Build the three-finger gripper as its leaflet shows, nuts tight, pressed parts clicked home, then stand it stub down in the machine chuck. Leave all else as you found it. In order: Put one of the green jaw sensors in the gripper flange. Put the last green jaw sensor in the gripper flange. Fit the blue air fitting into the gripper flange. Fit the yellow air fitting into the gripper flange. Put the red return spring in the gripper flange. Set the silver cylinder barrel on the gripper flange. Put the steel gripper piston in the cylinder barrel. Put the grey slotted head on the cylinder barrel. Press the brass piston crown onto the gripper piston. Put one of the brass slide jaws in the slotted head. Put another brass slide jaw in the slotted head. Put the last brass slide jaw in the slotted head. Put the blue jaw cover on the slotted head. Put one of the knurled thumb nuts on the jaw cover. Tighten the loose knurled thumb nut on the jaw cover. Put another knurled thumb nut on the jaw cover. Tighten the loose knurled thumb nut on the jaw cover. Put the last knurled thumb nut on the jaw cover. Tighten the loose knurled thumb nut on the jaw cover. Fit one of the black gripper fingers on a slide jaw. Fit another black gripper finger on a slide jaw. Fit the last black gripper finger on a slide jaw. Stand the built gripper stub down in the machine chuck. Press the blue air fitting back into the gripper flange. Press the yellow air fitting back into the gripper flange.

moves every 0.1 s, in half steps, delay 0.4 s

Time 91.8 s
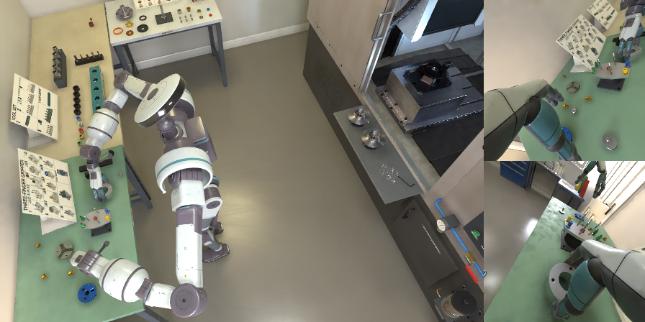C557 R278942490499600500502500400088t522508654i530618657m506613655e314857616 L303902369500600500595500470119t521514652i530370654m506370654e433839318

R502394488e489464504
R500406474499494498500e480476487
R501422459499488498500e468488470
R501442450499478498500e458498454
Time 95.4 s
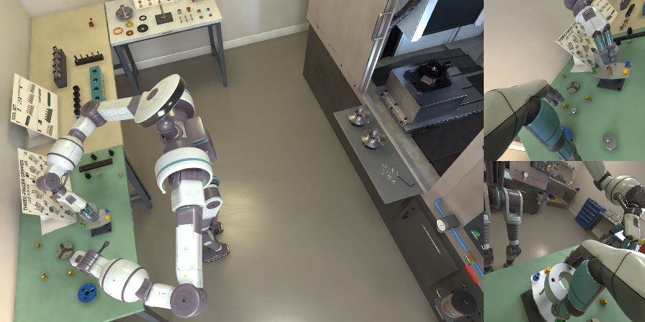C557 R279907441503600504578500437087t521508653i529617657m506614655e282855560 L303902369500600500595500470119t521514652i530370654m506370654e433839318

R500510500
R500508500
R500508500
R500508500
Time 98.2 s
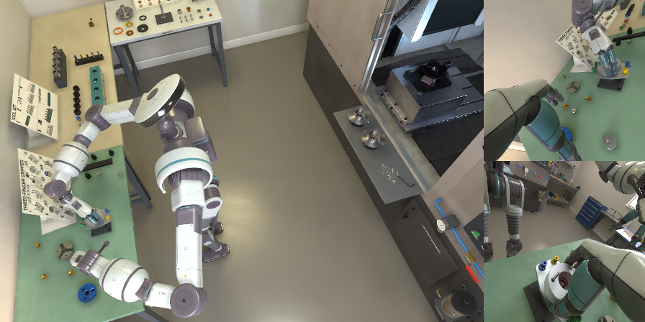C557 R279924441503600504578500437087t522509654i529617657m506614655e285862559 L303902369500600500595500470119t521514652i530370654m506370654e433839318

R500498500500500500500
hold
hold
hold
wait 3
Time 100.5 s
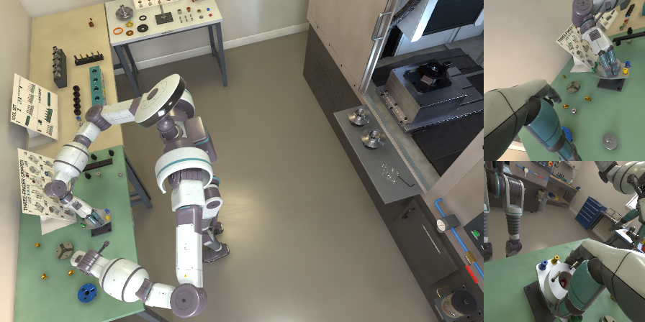C557 R279924441503600503578499437087t521509654i529617657m506614655e286862559 L303901369500600500595500470086t521514652i522371653m508446593e433839318

R500480500t500499500i500501500 L528582517500494500500t500489501i500510500
R501456502i500501500m500501500 L528580517501494502500t500489500i500510500
R500428504t500498500i500502500m500502500 L526570516501494502500t500489500i500511500
R497414514t500493500i500505499m500506500 L522558513t500489500i500511500
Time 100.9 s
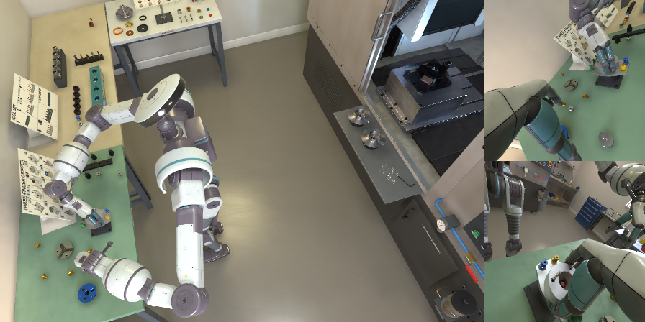C557 R279924441503600503578499437088t521508654i529617656m506615655e286862559 L306908370500600499596499471076t522510653i522383655m508446593e435840319

R491414536500506500500t500488500i500507499e492456540 L517544510500498500500t500489500i500511500
R485430560500514500500i501507498e503458566 L511530506500498500500t500489500i500511500
R477456582500520500500e516472588 L506514504t500490500i501511500
R475480594500524500500e529482600 Lt500490500i501510500
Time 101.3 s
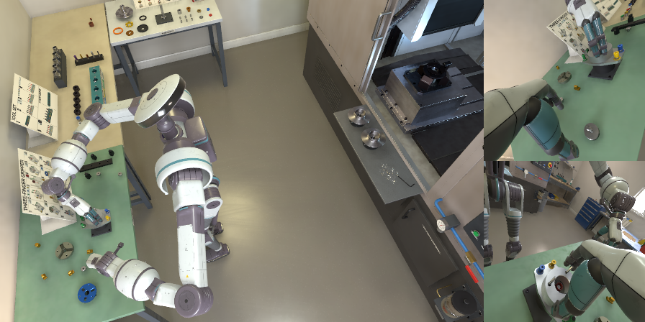C557 R279916442503600503578500437092t521506654i529620656m506616655e284859560 L312925373500600500597500475055t522496653i522396654m508446593e438843320

R473496599500528500500e538488605 Lt500490500i500504500
R473498599498528501500i500499501e542486604 L498498501t500490500i500503500
R475504598500528500500t500499500i500498501e547486602 Lt500499500i500502500
R474504597500528500500i500498501e551484596 Lt500491498i501513498m501500498
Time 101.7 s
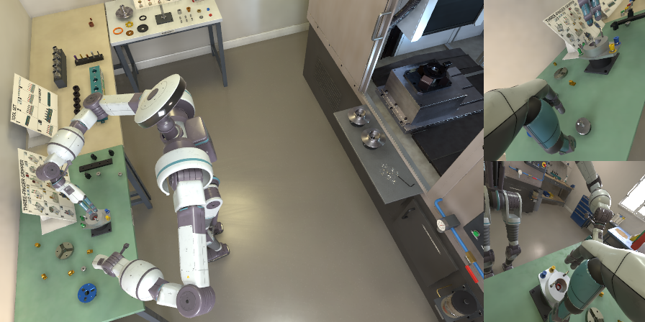C557 R276901453502600503572500431110t521495654i530628654m506622655e285851573 L314932374500600500597500477035t522483653i522409654m508446593e439845320

R472500597498528501500i500498500e554478591 Lt500498500i500501500m501500500
R473504599499528503500i500497500 Lt500499500i500499500
R476504600501528502500i500501499 Lt500492499i500504499m500500499
R474502597501526502500i500501499 Lt500499500i500497500m499500500
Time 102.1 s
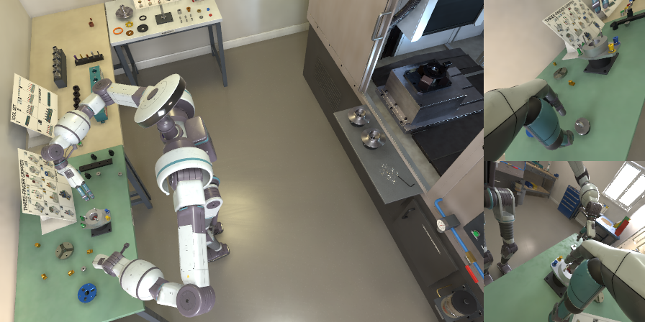C557 R271901474502600502556500417110t521494654i530627654m506622655e294848595 L314932375500600500597500477022t522473654i523415655m508446593e438845320

R477502587501524502500i500502498 Lt500497500i500501500
R482502572500520500500i500503498 Lt500503501i499494501m500500501
R486500551500514500500i500505498 Li499497501
R490502534501510502500i500505498
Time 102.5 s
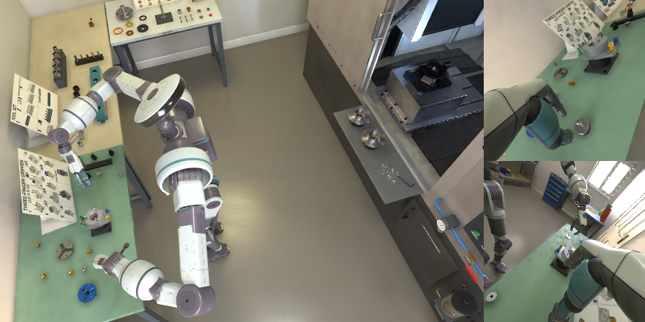C557 R265901495501600501538500407107t521493654i530620656m506622655e306844614 L314932375500600500597500477017t522469653i523419654m509446592e438845320

R494502517i500505498e510486513
Ri500505498
Ri500505498
Ri501505498
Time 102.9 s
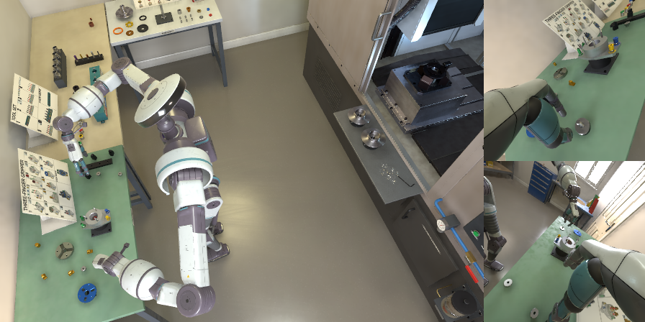C557 R262901509501600500525500403106t521493654i529617657m506622655e316840625 L314932375500600500597500477016t521467653i523417654m508446592e438845320

Ri501505498 L501502502
Ri501506498 L503508507
Ri500506498 L504514516
Ri500506498 L504520522
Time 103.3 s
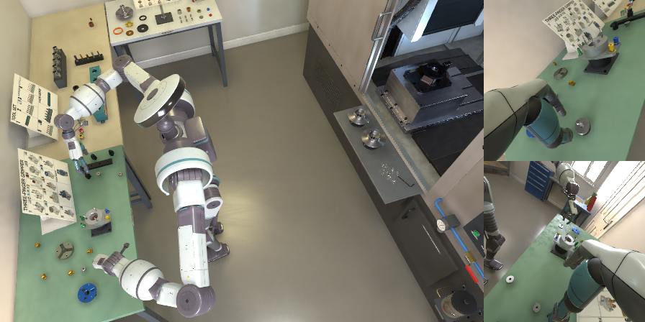C557 R261902512500600501521501402106t521493654i529617657m506622655e317838627 L314932375500600500597500477017t522468653i523416655m509446593e438845320

Ri500505498 L504524522
Ri500505498 L504524516
Ri500505498 L503522507
Ri500505498 L501518502
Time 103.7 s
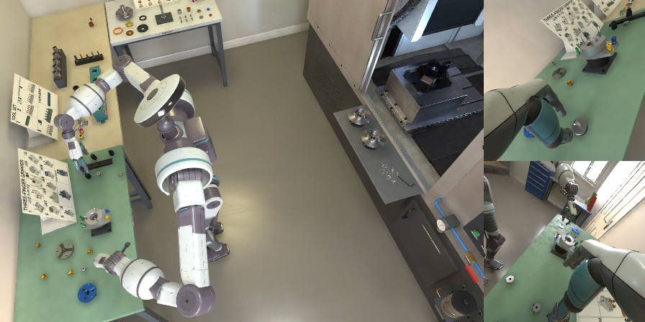C557 R261902512500600501522501402106t521493654i530617657m506622655e317838627 L315934377500600500597500477017t522468653i523416655m509446593e438847321

Ri500506498 L498512501
Ri500506498 L498506501
Ri500506498
Ri500505498
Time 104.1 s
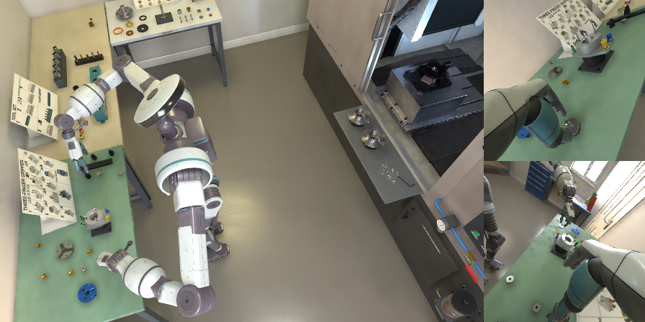C557 R261902512500600501522501402106t521493654i530617657m506622655e317838627 L316939380500600500597500477017t522468653i523416655m509446593e438850322

Ri500505498
Ri501505498 Lt500497500i500502500
Ri501505498 Lt500494500i501505500
Ri501505498 Li501506500
Ri500505498 Lt500495500i501506500
Ri500506498 Lt500495500i501505500
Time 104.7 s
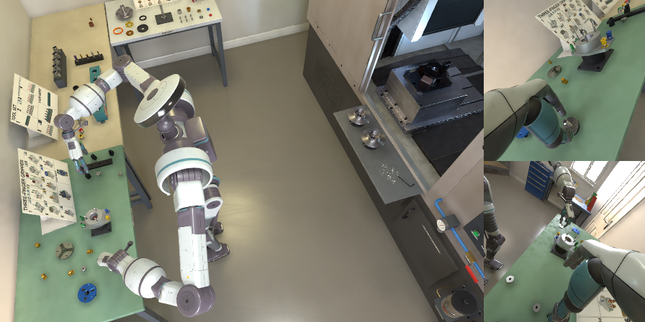C557 R261902512500600501522501402106t521493654i529617657m506622655e317838627 L315940380500600500597500477017t522468653i523416655m509446593e437852322

Ri500506498 Li500505500
Ri500506498 Lt499495500i500505500
Ri500505498 Lt499500500i500505500
Ri500505498 Li501505500
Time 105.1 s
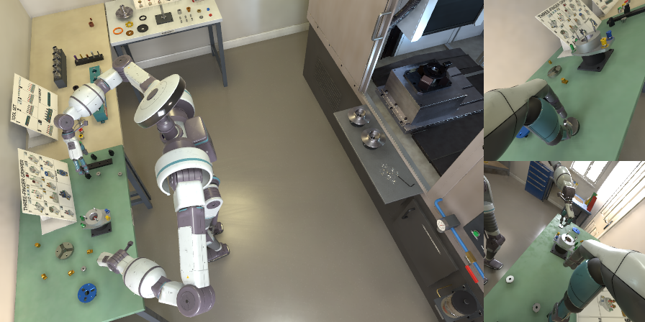C557 R261902512500600501522501402106t521493654i530616657m506622655e317838627 L315940380500600500597500477008t522462653i524422655m509446593e437852322

Ri500505498 Lt500501500i501506500
Ri500506498 Lt501496499i501503499
Ri500506498 Lt501492498i501505498m500500498
Ri500506498 Lt501489497i501507497m500501496
